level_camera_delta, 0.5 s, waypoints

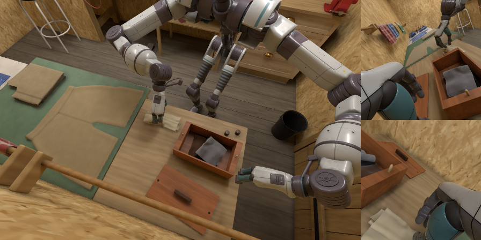R -90 817 464, -1 100 -2, -25 -2 -97, 17, tips 21 37 153, 30 73 154, 6 76 155. L 289 702 117, -16 99 5, 96 17 -21, 44, tips 21 -26 153, 30 -90 155, 6 -90 154. Camera 1690, 2 88 48, 100 -2 0

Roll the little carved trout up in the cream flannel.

R500500500500500500484t500508500i500492500m500490500 L500500500500500500499t500500500i500500500m500500500
